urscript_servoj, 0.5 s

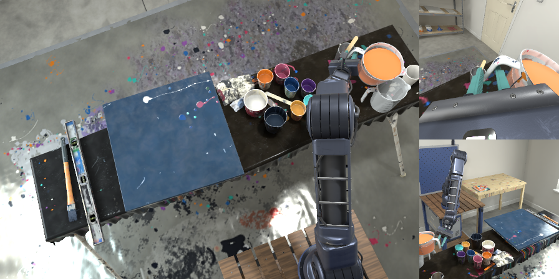R joints 8 38 -22 113 25 -38 153, 866 -515 247, 65 -69 -32, -55 -72 43, 26. Camera 192 196 1655, 36 -3 -93, -34 -94 -10
servoj([0.1416, 0.6551, -0.3855, 1.9803, 0.4344, -0.6560, 2.6647])
rq_move(194)

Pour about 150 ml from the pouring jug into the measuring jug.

servoj([0.1421, 0.6508, -0.3931, 1.9730, 0.4610, -0.6304, 2.6020])
rq_move(255)
